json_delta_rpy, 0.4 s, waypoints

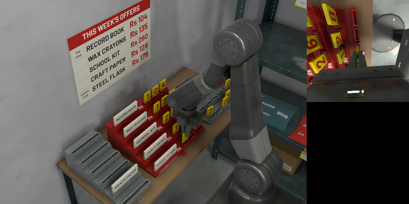R 396 -83 84, 0 0 -100, -100 2 0, 7. Base. Camera -133 760 1129, 48 -58 -67, -77 -64 0

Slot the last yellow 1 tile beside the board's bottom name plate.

{"arm": {"position": {"x": -0.1, "y": -0.7, "z": -3.8}, "rotation": {"roll": 0.0, "pitch": -0.1, "yaw": 0.0}, "grip": 0.00}, "base": {"forward": 0.0, "left": 0.2, "turn_left": 0.0}}
